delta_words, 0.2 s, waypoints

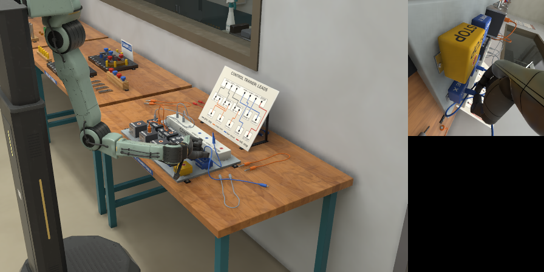R 20 1008 1894, 84 36 41, -44 0 90, 0, tips 20 47 128, 25 66 130, 8 54 76, -13 52 68. Base. Camera 1078, 0 44 90, 100 -1 0

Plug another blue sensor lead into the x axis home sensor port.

R down 10 tipaway 0t504514492i503486492m500500501r500500500 B500500500
